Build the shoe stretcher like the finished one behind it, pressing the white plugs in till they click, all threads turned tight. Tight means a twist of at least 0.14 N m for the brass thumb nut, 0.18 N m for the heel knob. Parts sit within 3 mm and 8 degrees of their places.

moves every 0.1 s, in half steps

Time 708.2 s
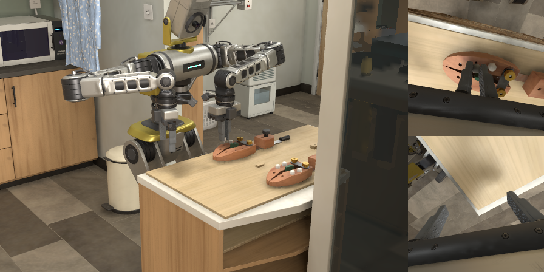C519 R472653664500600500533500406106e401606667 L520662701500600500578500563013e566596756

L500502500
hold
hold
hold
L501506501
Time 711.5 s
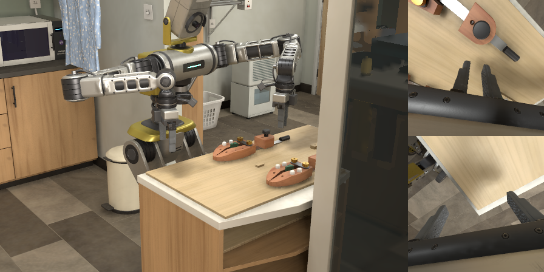C519 R472653664500600500533500406106e401606667 L576654718500600500543500590022e587593790

L620500537501474499500
L619500536500474500500
L619500536500472500500
L616502536500472500500
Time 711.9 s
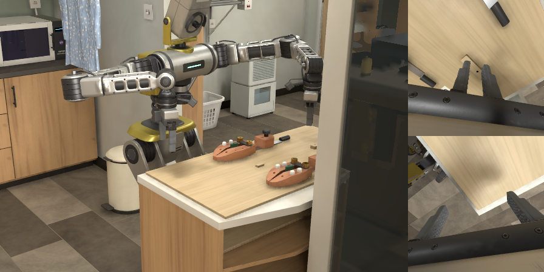C519 R472653664500600500533500406106e401606667 L602654726499600500524500597022e590596797

L605518533501476499500e501510504
L586538526500482497500
L550552512500490497500
L518552504
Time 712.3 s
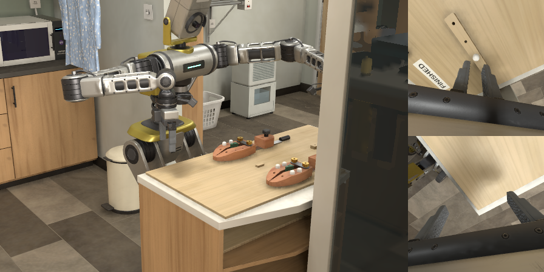C519 R472653664500600500533500406106e401606667 L620660732500600500511500599022e590600797

L501534499
hold
hold
hold
